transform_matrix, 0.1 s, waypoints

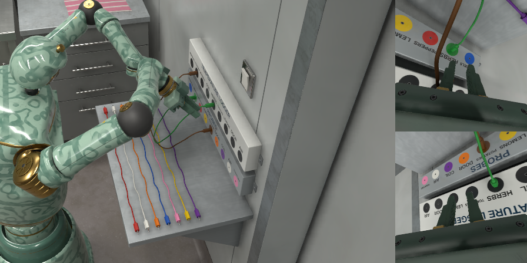R 607 -44 246, 69 -24 -69, 34 94 1, 22. L 604 210 158, 70 20 -68, -37 92 -11, 22. Base. Camera 220 -1159 1269, 24 68 -69, 96 -29 5
right matrix: -0.642 0.342 0.686 0.607 0.241 0.940 -0.243 -0.044 -0.728 0.010 -0.686 0.246; gripper: 0.022
left matrix: -0.609 -0.369 0.702 0.604 -0.333 0.922 0.196 0.210 -0.720 -0.115 -0.684 0.158; gripper: 0.022
base: 0.000 0.000 0.000

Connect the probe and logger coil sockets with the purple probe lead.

right matrix: -0.565 0.569 0.598 0.587 0.393 0.823 -0.411 -0.111 -0.726 0.003 -0.688 0.236
left matrix: -0.519 -0.591 0.617 0.574 -0.464 0.801 0.378 0.214 -0.718 -0.090 -0.690 0.178
